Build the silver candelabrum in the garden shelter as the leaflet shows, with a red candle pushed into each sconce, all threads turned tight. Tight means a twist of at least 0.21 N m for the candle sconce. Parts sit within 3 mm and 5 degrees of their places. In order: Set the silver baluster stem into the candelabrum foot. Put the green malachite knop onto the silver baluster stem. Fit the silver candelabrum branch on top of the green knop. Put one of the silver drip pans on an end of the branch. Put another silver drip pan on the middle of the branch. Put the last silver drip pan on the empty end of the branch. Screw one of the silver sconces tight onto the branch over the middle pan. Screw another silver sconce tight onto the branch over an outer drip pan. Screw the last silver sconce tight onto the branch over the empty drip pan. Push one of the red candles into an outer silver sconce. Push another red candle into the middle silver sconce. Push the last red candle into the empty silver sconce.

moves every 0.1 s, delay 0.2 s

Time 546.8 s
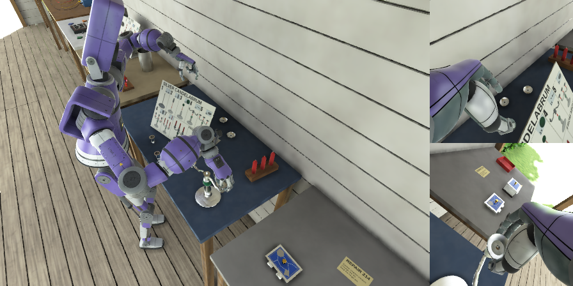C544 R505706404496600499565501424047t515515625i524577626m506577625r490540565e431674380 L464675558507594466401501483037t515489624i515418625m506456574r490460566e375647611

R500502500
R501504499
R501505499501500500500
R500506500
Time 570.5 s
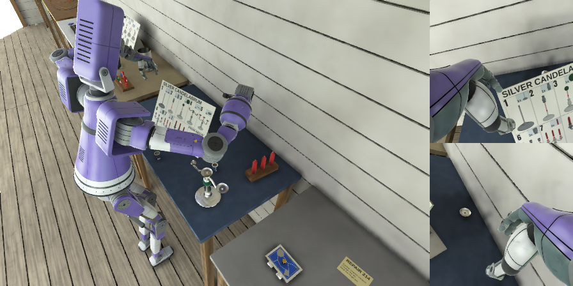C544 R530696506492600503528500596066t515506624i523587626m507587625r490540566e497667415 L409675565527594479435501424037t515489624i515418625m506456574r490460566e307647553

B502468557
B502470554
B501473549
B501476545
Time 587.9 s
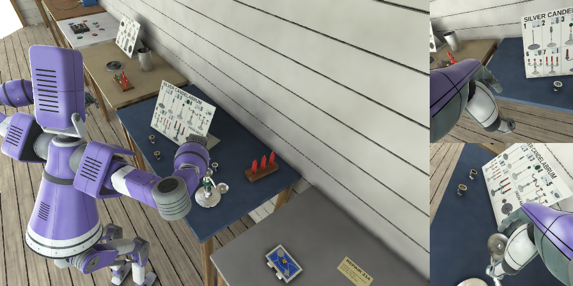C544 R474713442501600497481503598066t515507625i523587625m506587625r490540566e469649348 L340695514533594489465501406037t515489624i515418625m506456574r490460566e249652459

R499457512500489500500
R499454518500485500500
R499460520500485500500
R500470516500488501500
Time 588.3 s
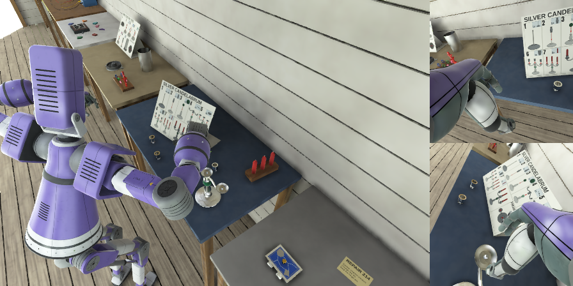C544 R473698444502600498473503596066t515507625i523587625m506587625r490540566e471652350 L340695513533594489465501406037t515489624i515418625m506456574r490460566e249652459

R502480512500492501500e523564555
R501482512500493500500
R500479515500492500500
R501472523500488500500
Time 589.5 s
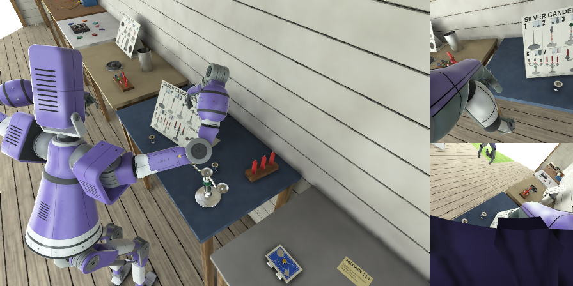C544 R481666474501600499421501561066t515507625i523587625m506587625r490540566e483665411 L340696514533594489465501406037t515489624i515418625m506456574r490460566e249652459

R517550489501483500500
R515551489500482500500
R513550489500482500500e501515498
R511551490500482500500e500512498
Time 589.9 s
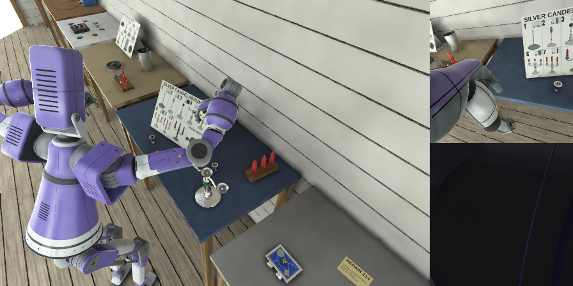C544 R490686472501600500407501538066t515507625i523587625m506587625r490540566e484669408 L340695513533594489465501406037t515489624i515418625m506456574r490460566e249652459

R509550490500482500500e499513500
R508553491500482500500e499515505
R507552493500482500500
R505551495500482500500
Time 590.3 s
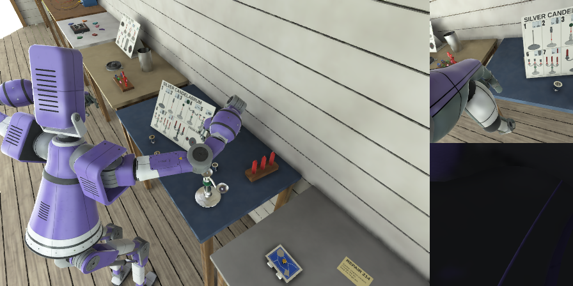C544 R495708467500600500401500511066t515507625i523587625m506587625r490540566e484675408 L340695513533594489465501406037t515489624i515418625m506456574r490460566e249652459

R503549496500484500500
R502540497500490499500
R501529499500496499500
R500515499
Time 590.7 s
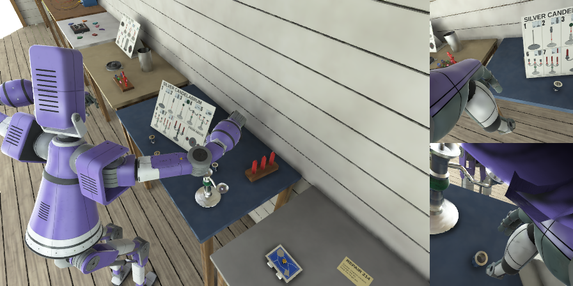C544 R498730465499600500401499485066t515507625i523587625m506587625r490540566e482683412 L340695514533594489465501406037t515489624i515418625m506456574r490460566e249652459

R500504500
R500500500
hold
R500501500t500502500i500497500m500497500
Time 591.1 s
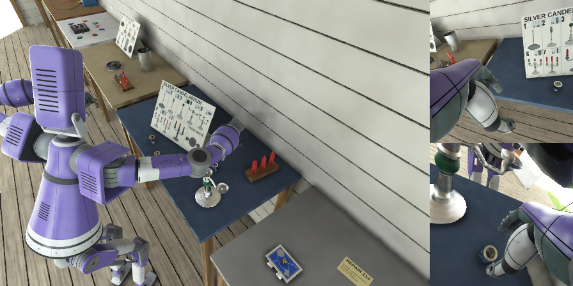C544 R498738464500600500402500482066t515507625i523587625m506587625r490540566e482686413 L340695514533594489465501406037t515489624i515418625m506456574r490460566e249652459

R500506500t500507500i500495500m500495500
R500511500t500509500i500495500m500495500
R500515500t500503500i500495500m500495500
R500516500t500503500i500495500m500495500
R500516500t500500499i500499500m500499500
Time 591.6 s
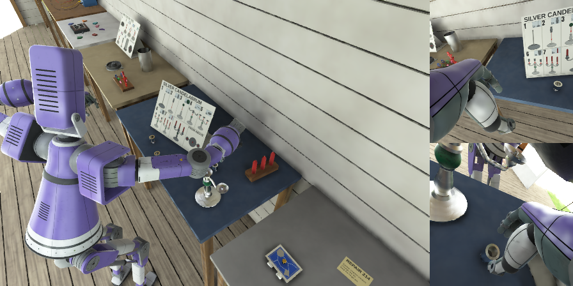C544 R498742464500600500402500482054t515513625i523582625m506582626r490540566e481687414 L340695514533594489465501406037t515489624i515418625m506456574r490460566e249652459

R500515500t500503500i500499500m500499500r500500498
R500513500t500502500i500498500m500498500r500500499
R500511500t500502500i500498500
Rr500500501
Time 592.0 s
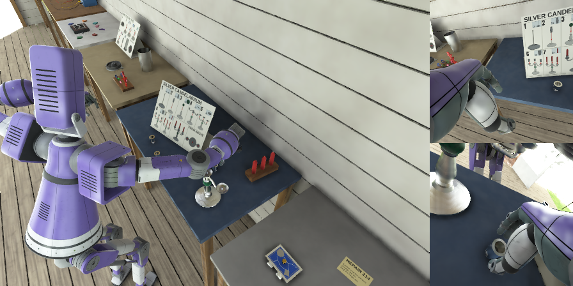C544 R498748464500600500402500482049t515515624i523579625m506580626r490540565e480690415 L340695514533594489465501406037t515489624i515418625m506456574r490460566e249652459

R500502500
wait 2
Rt500502500i500497500m500497500
Rt500508500i500492500m500491500
Rt500511500i500488500m500488500
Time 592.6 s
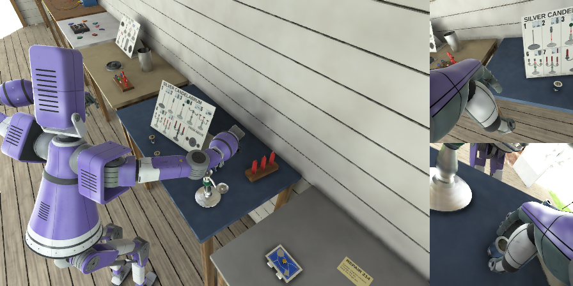C544 R498751464500600500402500482046t515517624i523578625m506577626r490540566e480691415 L340695514533594489465501406037t515489624i515418625m506456574r490460566e249652459

Rt500511500i500488500m500487500
Rt500510500i500495500m500494500
Rt500500499m500498499
Rt500505498i500498499m500497498r500500499
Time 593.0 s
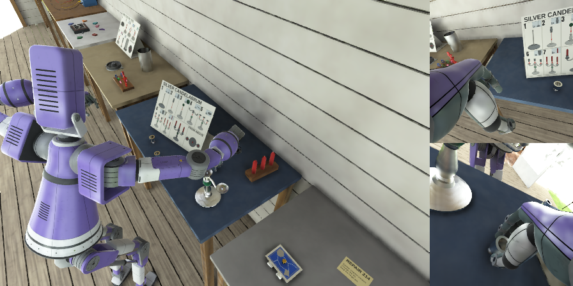C544 R498751464500600500402500482026t515526625i523566626m506566626r490540566e480691415 L340695514533594489465501406037t515489624i515418625m506456574r490460566e249652459

Rt501509497i500495498m500495497r500500497
Rt501512497m500494497
Rr500500497
Ri499495499m499494498r500500497
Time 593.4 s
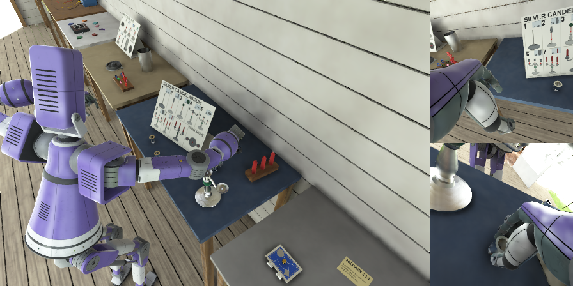C544 R498751464500600500402500482024t515526624i524565625m507565625r490540565e480691415 L340695514533594489465501406037t515489624i515418625m506456574r490460566e249652459

hold
Rr500500497
R500498500
R500489500r500501497
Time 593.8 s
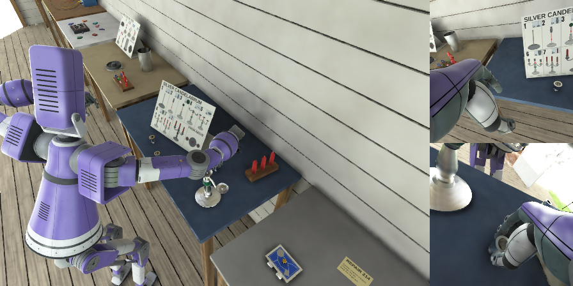C544 R498751464500600500402500482024t516526624i524565625m506565625r490540561e480691415 L340695514533594489465501406037t515489624i515418625m506456574r490460566e249652459

R501480500
R501475498500505500500e506487490
R500475497500510500500r500501499
R500475496500514500500
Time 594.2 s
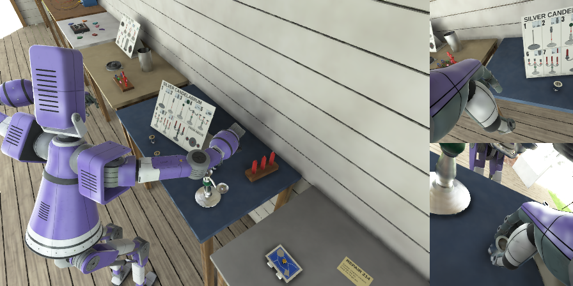C544 R498746464500600500402500482024t516526624i524565625m506565625r490541558e481689414 L340695514533594489465501406037t515489624i515418625m506456574r490460566e249652459

R500477494500517501500
R501477493500518501500r500501499
R501477492500519500500
R500478491500519500500
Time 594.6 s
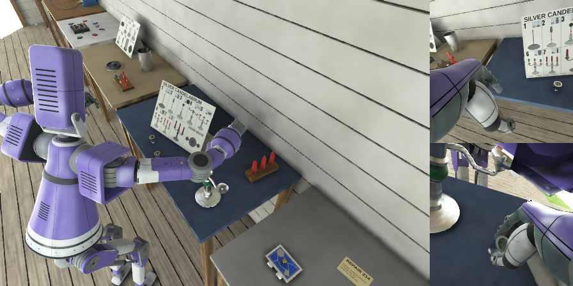C544 R498736462500600500400500502024t516526624i524565625m506565625r490542557e484685406 L340695514533594489465501406037t515489624i515418625m506456574r490460566e249652459

R500479489500519501500
R501479489500518501500
R501479488500518500500
R501479488500518500500
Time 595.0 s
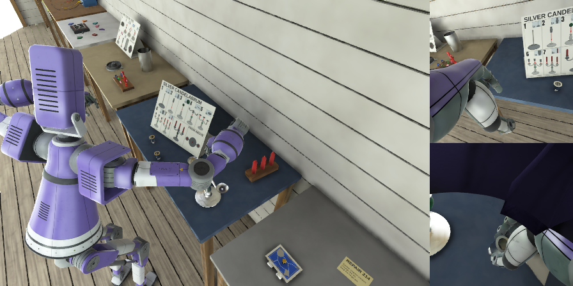C544 R498726459500600500405500530024t516526624i524565625m506565625r490543556e485682394 L340695514533594489465501406037t515489624i515418625m506456574r490460566e249652459

R501480487500518501500
R501480486501518501500
R501481486501518500500
R501481486500519500500
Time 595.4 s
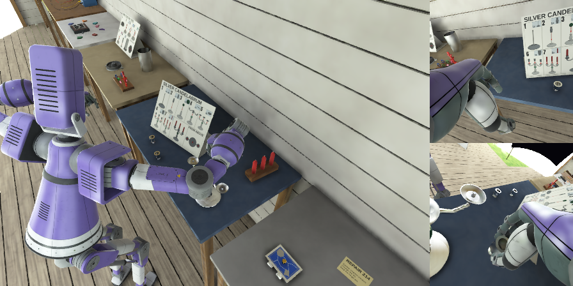C544 R499717453500600499416500555024t516526624i524565625m506565625r490543556e485677381 L340695514533594489465501406037t515489624i515418625m506456574r490460566e249652459

R501481486500518500500
R501481485500518500500
R501482484500518501500
R501482484500518501500
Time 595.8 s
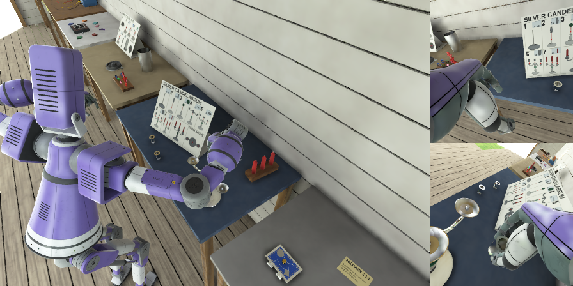C544 R499709447500600500435500576024t516526624i524565625m506565625r490543556e483672369 L340695514533594489465501406037t515489624i515418625m506456574r490460566e249652459

R501482484500518500500
R501482483500518500500e487492475
R501483483500518500500
R501483484501518500500
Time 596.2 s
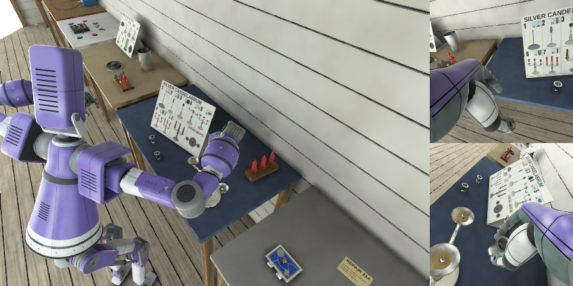C544 R500701440500600500458500591024t516526624i524565625m506565625r490543556e478666357 L340695514533594489465501406037t515489624i515418625m506456574r490460566e249652459

R501483483500518500500
R501484482500518500500
R501486483500516500500t500511498m501495499
R501489482500511500500
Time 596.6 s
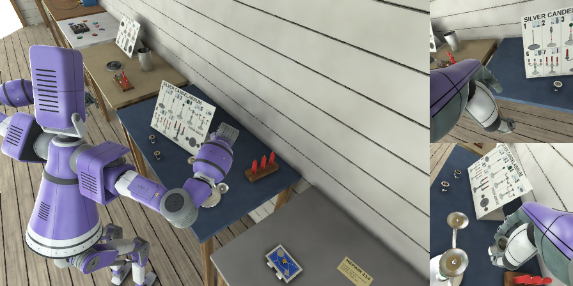C544 R500693433500600500485500599024t516526624i524565625m506565625r490543556e472663348 L340695514533594489465501406037t515489624i515418625m506456574r490460566e249652459

R501493482
R501497488500501500500
R501499496
hold
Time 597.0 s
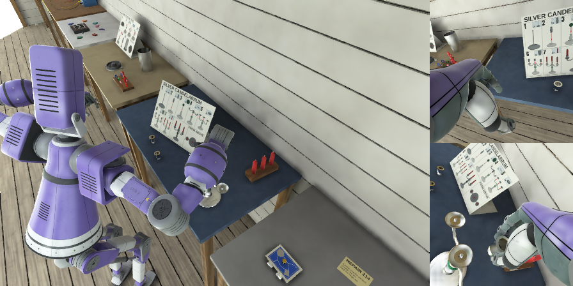C544 R501688425500600500501500600024t515526624i524565625m507566626r490543556e466660341 L340695514533594489465501406037t515489624i515418625m506456574r490460566e249652459

hold
B501502500
B504506500
B508513500
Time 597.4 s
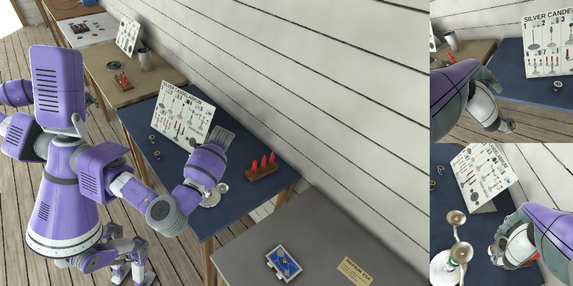C544 R501688424500600500501500600024t515526624i524565625m507566626r490543556e466660340 L340695514533594489465501406037t515489624i515418625m506456574r490460566e249652459

B513520501
B516526501
B519530501
B520532501
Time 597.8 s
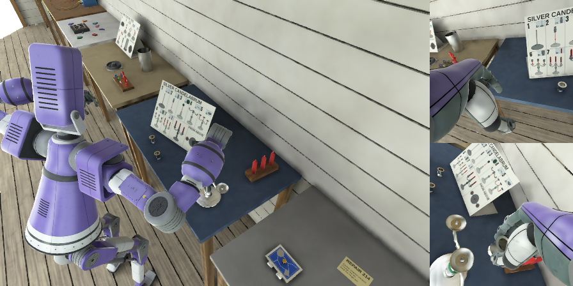C544 R498688429500600500501500600024t515526624i524565625m507566626r490543556e463660345 L337695518532594489465501406037t515489624i515418625m506456574r490460566e246652464

B521533501
B521533501
B520532501
B518529500
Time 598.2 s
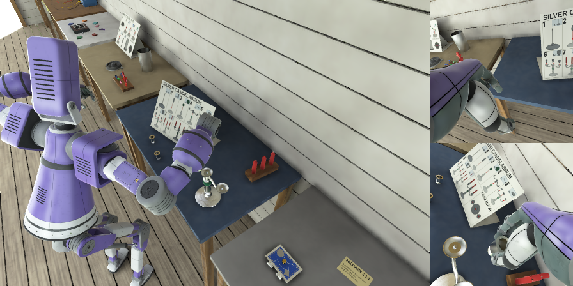C544 R489688443500600500501500600024t515526624i524565625m507566626r490543556e454660359 L328695532533594489465501406037t515489624i515418625m506456574r490460566e237652477

B515524500
Rt502511497 B511518501
B507511501
hold
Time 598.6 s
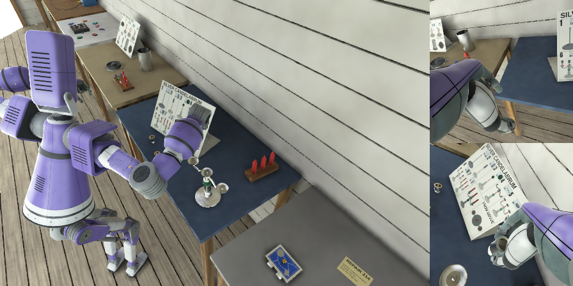C544 R481688457500600500501500600024t515526624i524565625m507566626r490543556e446660372 L319696545533594489465501406037t515489624i515418625m506456574r490460566e229652489

hold
hold
hold
hold
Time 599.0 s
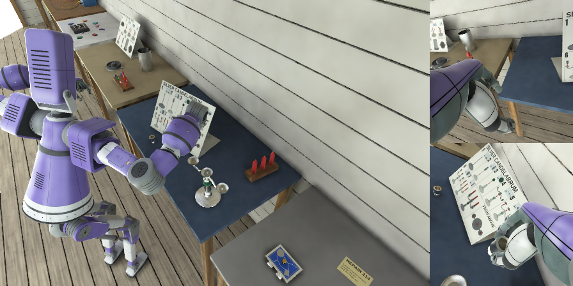C544 R479688459500600500501500600024t516527624i524565625m507566626r490543556e445660375 L318695548533594489465501406037t515489624i515418625m506456574r490460566e227652492

hold
hold
hold
R508495492
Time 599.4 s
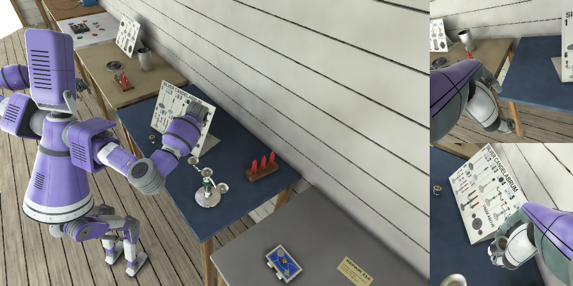C544 R479688459500600500501500600024t516527624i524565625m507566626r490543556e445660375 L318695548533594489465501406037t515489624i515418625m506456574r490460566e228652492

R516492483500501500500
R520498471500502500500
R520506460500502500500
R515511453500503500500
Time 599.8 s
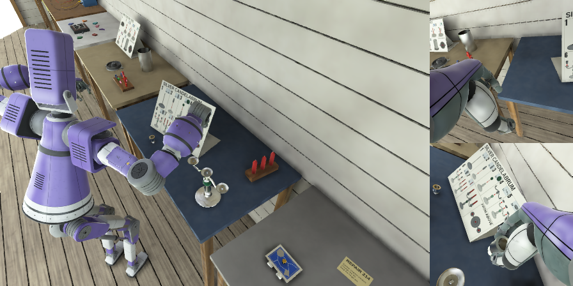C544 R483686456500600500501500600024t516527624i524565625m507566626r490543556e444660375 L318695548533594489465501406037t515489624i515418625m506456574r490460566e227652492

R510514452499503500500
R505517454499503500500m499494497
R501519458
R499520469500501500500
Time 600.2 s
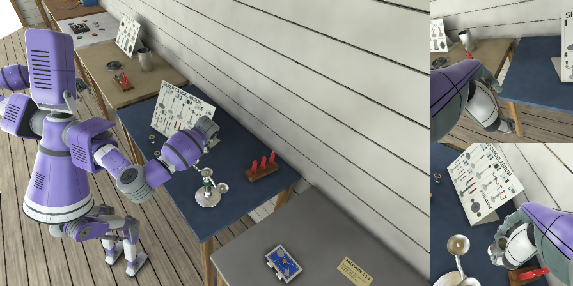C544 R489691437500600500505500600024t516527624i524565625m507566626r490543556e437659367 L318695547533594489465501406037t515489624i515418625m506456574r490460566e227652492

R498519481
R499512492
hold
hold
